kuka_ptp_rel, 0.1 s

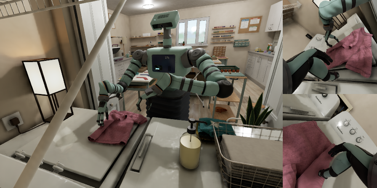R joints 41 16 -15 82 53 -91 29, 583 -123 56, 0 0 -100, 91 41 0, 56, tips 13 5 104, 18 74 105, 3 74 105. L joints 48 48 -51 122 61 -74 59, 444 62 118, 14 -11 -98, -76 63 -18, 35, tips 13 -16 104, 18 -63 105, 4 -64 105. Torso joints 344. Base. Camera 1015 464 470, -76 -55 -35, -57 82 -6

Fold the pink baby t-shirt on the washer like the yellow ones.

R: PTP_REL {A1 -1.17, A2 0.28, A3 -0.01, A4 1.62, A5 0.13, A6 -0.50, A7 0.38}
R: GRIP(56.0)
